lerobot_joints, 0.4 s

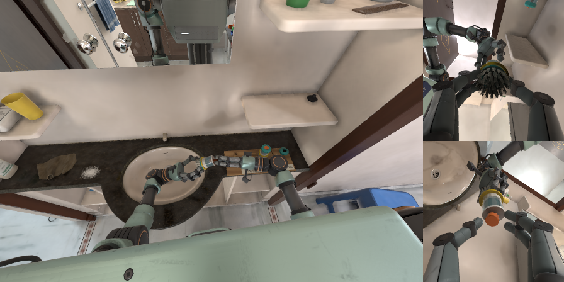R joints -13 14 103 99 -69 -122, 419 -85 1039, 30 95 -9, -50 24 83, 37, tips 0 -28 145, 12 27 146, -12 27 147. L joints 10 -2 53 108 -99 165, 422 1 1010, 0 -92 38, 98 -8 -18, 39, tips 0 28 145, 12 -28 146, -12 -28 146. Torso joints 853. Base. Camera 124 -11 1604, 57 -8 -82, -14 -99 0
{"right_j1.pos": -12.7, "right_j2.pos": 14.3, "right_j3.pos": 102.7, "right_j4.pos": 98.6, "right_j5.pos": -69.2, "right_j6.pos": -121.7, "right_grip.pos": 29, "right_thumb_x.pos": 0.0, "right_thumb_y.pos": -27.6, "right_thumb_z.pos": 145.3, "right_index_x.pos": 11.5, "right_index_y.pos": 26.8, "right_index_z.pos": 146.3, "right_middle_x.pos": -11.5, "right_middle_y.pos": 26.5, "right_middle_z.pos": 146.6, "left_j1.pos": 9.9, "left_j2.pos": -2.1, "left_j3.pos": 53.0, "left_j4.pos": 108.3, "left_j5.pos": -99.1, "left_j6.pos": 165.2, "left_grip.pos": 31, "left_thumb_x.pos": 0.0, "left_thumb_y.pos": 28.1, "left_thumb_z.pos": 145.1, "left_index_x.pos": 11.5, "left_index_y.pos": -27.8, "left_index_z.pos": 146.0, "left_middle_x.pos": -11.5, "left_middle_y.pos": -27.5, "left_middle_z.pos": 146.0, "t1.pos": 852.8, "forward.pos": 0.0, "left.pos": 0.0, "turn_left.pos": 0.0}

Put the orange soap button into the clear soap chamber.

{"right_j1.pos": -13.1, "right_j2.pos": 16.9, "right_j3.pos": 103.4, "right_j4.pos": 101.1, "right_j5.pos": -68.5, "right_j6.pos": -121.5, "right_grip.pos": 30, "right_thumb_x.pos": 0.0, "right_thumb_y.pos": -27.3, "right_thumb_z.pos": 145.2, "right_index_x.pos": 11.5, "right_index_y.pos": 26.9, "right_index_z.pos": 146.3, "right_middle_x.pos": -11.5, "right_middle_y.pos": 26.5, "right_middle_z.pos": 146.5, "left_j1.pos": 9.9, "left_j2.pos": -2.1, "left_j3.pos": 53.0, "left_j4.pos": 108.3, "left_j5.pos": -99.1, "left_j6.pos": 165.2, "left_grip.pos": 19, "left_thumb_x.pos": 0.0, "left_thumb_y.pos": 3.3, "left_thumb_z.pos": 136.2, "left_index_x.pos": 11.5, "left_index_y.pos": -8.5, "left_index_z.pos": 140.2, "left_middle_x.pos": -11.5, "left_middle_y.pos": -9.3, "left_middle_z.pos": 140.6, "t1.pos": 852.8, "forward.pos": -0.1, "left.pos": 0.2, "turn_left.pos": 0.0}
